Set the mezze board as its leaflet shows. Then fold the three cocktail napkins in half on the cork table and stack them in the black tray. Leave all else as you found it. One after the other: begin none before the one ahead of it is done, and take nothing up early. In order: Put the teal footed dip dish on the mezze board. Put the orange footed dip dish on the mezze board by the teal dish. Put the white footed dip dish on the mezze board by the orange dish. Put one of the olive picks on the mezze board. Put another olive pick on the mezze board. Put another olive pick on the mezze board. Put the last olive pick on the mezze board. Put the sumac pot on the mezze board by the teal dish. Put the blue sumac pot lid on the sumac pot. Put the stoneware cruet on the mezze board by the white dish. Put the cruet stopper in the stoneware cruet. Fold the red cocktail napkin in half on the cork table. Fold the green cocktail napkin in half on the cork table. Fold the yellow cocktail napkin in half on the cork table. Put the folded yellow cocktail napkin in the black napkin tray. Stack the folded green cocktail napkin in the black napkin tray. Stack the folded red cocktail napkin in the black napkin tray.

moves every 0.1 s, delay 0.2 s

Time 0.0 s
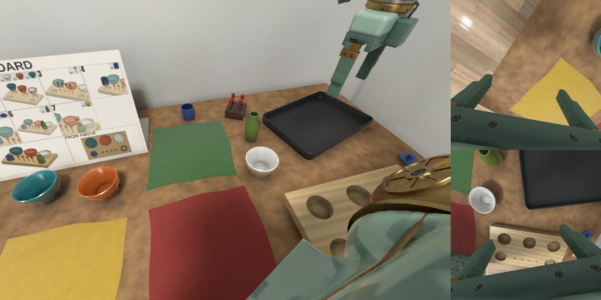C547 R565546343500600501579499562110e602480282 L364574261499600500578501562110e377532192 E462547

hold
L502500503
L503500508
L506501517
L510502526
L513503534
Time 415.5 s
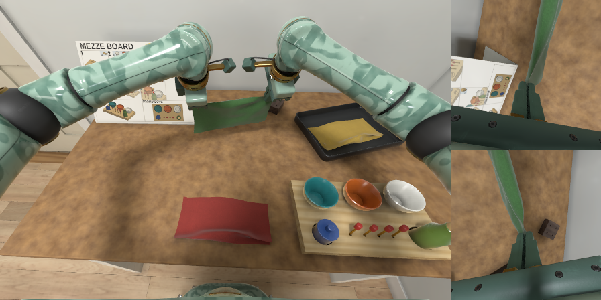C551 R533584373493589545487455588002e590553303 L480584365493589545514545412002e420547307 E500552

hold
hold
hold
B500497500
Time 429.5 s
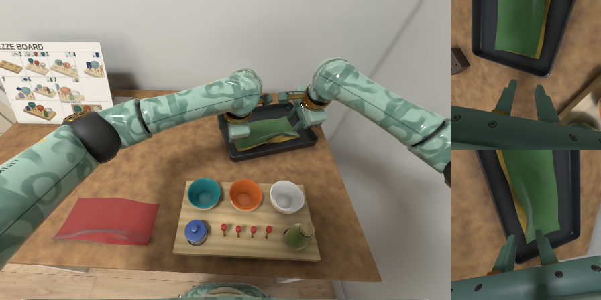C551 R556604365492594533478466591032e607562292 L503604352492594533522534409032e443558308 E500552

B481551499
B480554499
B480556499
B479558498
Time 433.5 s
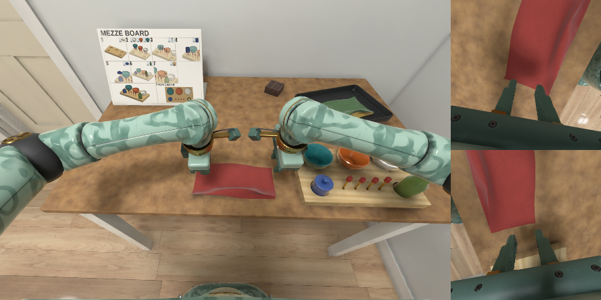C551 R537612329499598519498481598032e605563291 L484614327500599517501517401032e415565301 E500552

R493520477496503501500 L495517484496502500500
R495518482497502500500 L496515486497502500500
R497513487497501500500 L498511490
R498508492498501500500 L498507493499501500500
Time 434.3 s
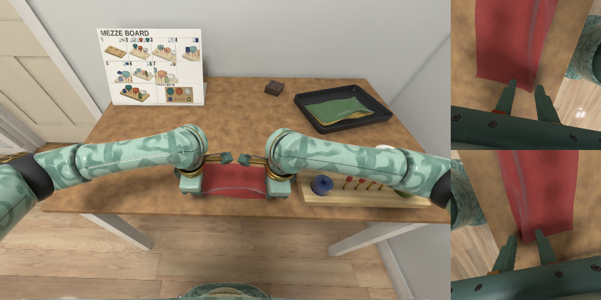C551 R533624315501599510504490599032e602569290 L480624318501599511496511401032e410572295 E500552

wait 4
R500501499 L500501500
R501503499 L500503500499500500500
R502507499499500500500 L500506499
R503509498 L500509498499500500500
R503511498499500500500 L500512498
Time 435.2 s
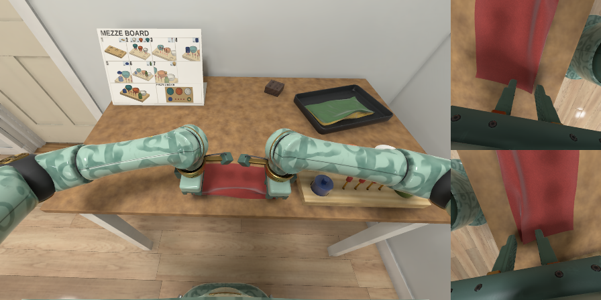C551 R533624315501599510504490599032e602570290 L480624318500599510496510401032e410572295 E500552

R502512498 L500512499
R501512499 L500512499
R500510500 L500510499
R500507500 L500508499
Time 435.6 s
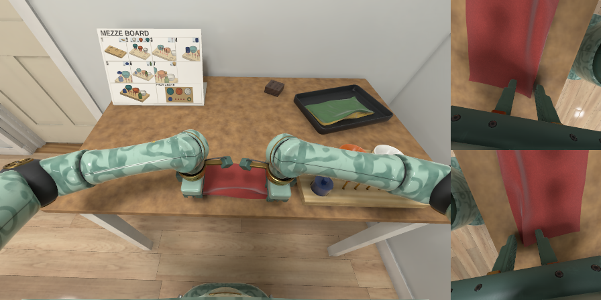C551 R534629315501600509504491600032e602572288 L480629317500600509496509401032e411575293 E500552

R500504500 L500505500
R500502499
hold
hold
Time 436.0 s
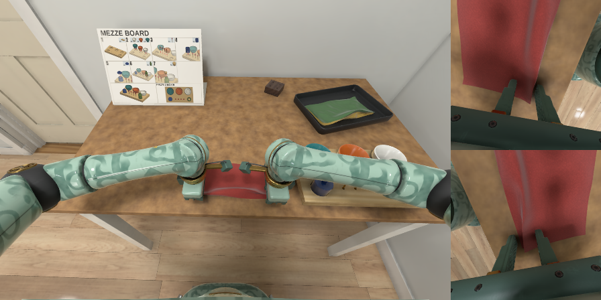C551 R534632315501600509504491600032e602574287 L480633317500600509496509401032e411577292 E500552

R500501500500500500497 L500500500499500500497
L500501500
R500501501500500500497 L500501501500500500497
hold
R500501502500500500497 L500501502501500500497
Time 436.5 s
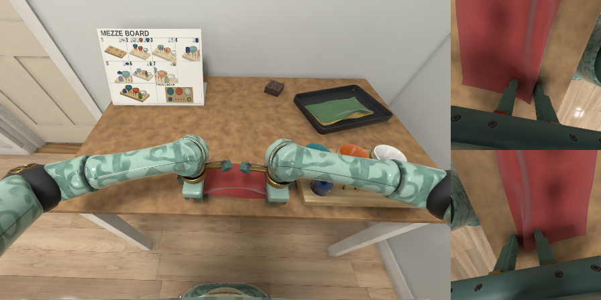C551 R534632315500600509504491600029e602574287 L480633318500600508496508400029e411577292 E500552

hold
R500501502500500500497 L500501502500500500497
L500501503
R500501502501500500497 L500500503500500500497
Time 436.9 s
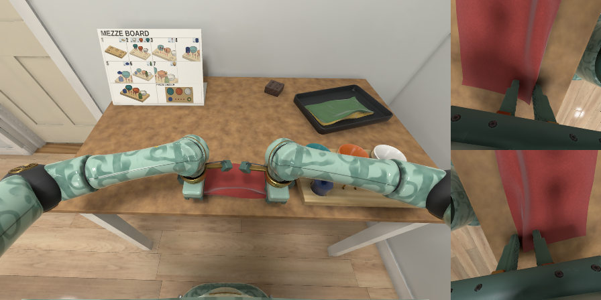C551 R534632315500600508504492600024e602574287 L480633318500600509496509400023e411577292 E500552

R500501503
R500501503501501500497 L500500502501500500497
hold
R500501503500500500497 L500500501500500500497
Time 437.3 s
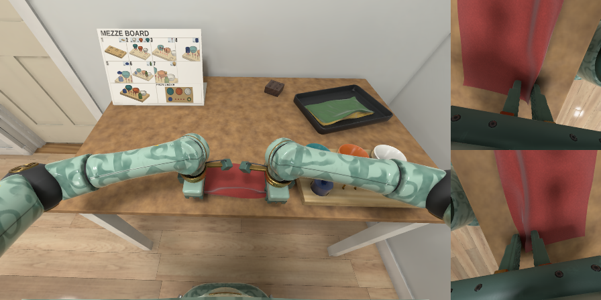C551 R534632315500600508504492600019e602574287 L480633319500600508496508400018e411577292 E500552

L500500501
R500501502501500500497 L500500502500500500497
R500501502
R500501502500500500497 L500501502500500500497
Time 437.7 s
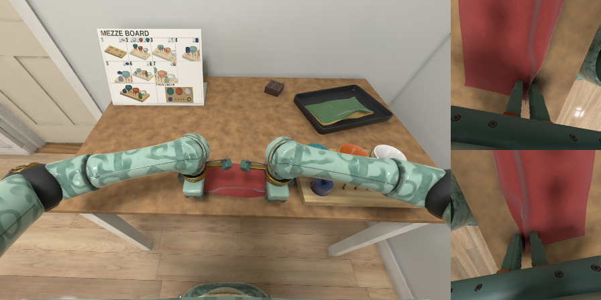C551 R534632316500600508504492600015e602574287 L480633319500600508496508400012e412577292 E500552

hold
R500502501500500500497 L500500502500500500497
hold
R500502501500500500497
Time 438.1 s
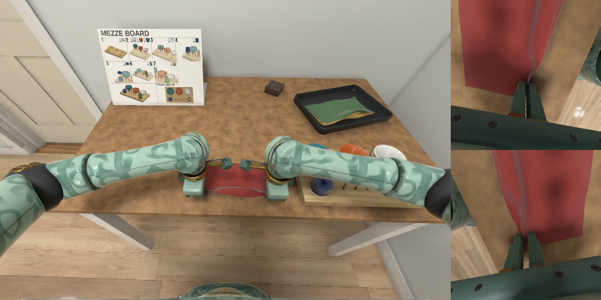C551 R534632317500600508504492600009e602574288 L480633319500600508496508400004e412577293 E500552

L500501501
hold
L500500501501500500507
hold
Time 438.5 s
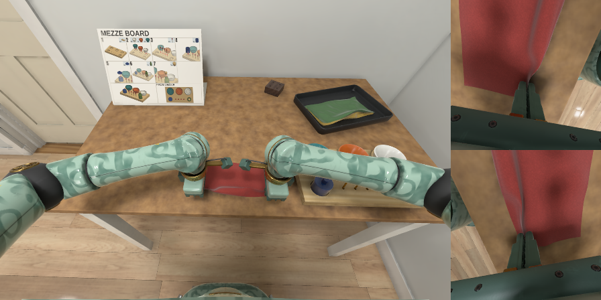C551 R534632317500600508504492600002e601574288 L480633320500600508496508400002e412577293 E500552

R501502500500500500507
hold
hold
R500501500500500500524
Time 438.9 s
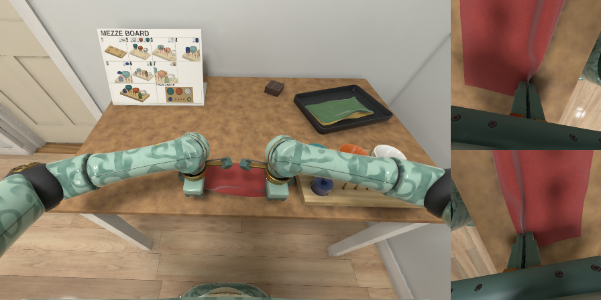C551 R534632317500600508504492600002e602574288 L480633320500600509495509401002e412577293 E500552

R500499500
R500499497
R500499496
R500499496499500500500
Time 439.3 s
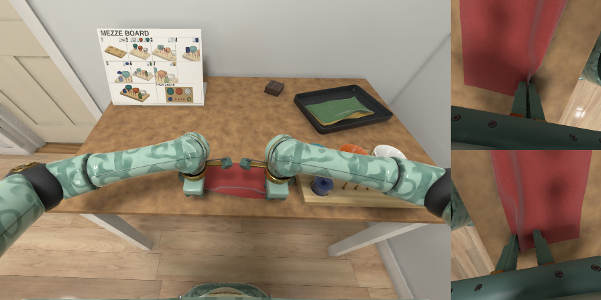C551 R534632317500600508504492600026e601573288 L480633320500600509495509400002e412577292 E500552

R500499497498500500500
R500499497
R500499496499500500500
R500499496498500500500
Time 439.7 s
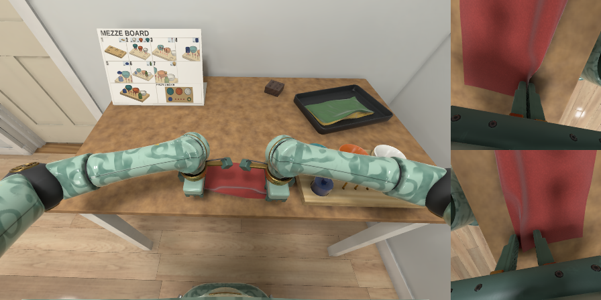C551 R534632316500600507504493600026e602573287 L480633320500600509496509401002e412577292 E500552

R500500497
R500500497499500500500
R500500497499500500500
R500500498
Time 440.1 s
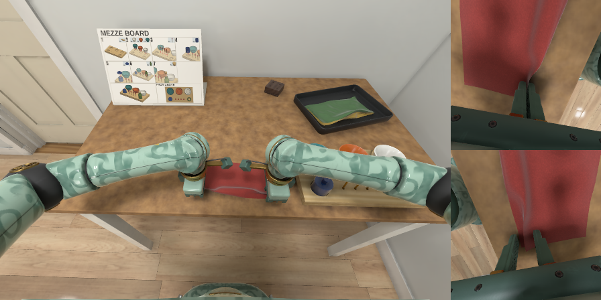C551 R534631315500600505504495600026e602573288 L480633320500600509496509401002e412577292 E500552

hold
R499501499
R500502499
R500503499
hold
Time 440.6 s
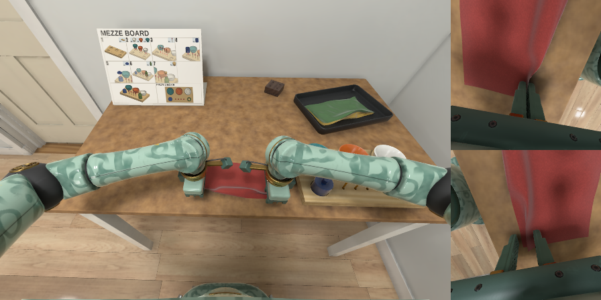C551 R534632314500600504504496600026e602573288 L480633320500600509495509401002e412577292 E500552

R500501500
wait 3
R500499500
R500498500e499502499
R500498499
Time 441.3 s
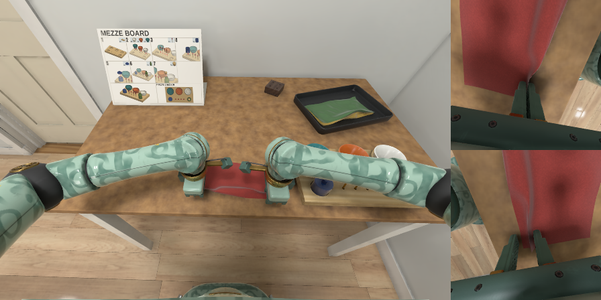C551 R534632314500600504504496600026e602573287 L480633320500600509495509401002e412577293 E500552

R500498497
R500498496
R500499495
R500500494
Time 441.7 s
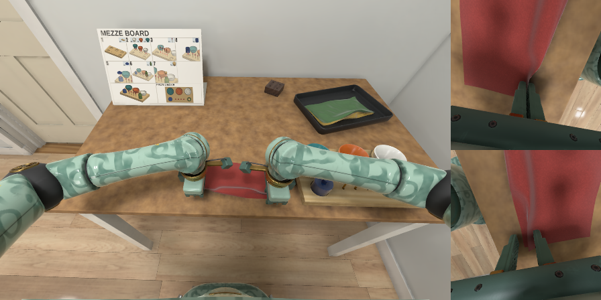C551 R534632313500600504504496600026e602574287 L480633320500600509495509401002e412577292 E500552

R500500493
R500500494
R499501495
R499503497
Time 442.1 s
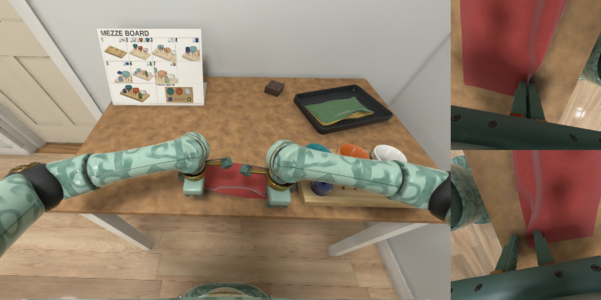C551 R534632311500600504504496600026e603574286 L480633320500600509495509401002e412577292 E500552

R500503499
hold
R500501500499500500500
hold
